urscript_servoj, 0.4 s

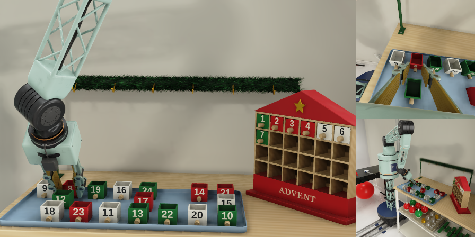R joints 21 71 138 104 41 -45, 446 69 38, 2 67 -74, 100 -2 0, 43. Torso joints 341. Base. Camera 796 -1362 448, -4 99 -15, 100 4 1
servoj([0.3653, 1.2313, 2.4140, 1.8235, 0.7088, -0.7767])
rq_move(193)
set_torso([0.341])
set_base([0.000, 0.000, 0.0000])

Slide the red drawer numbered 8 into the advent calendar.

servoj([0.3711, 1.2125, 2.4243, 1.8103, 0.7043, -0.7657])
rq_move(207)
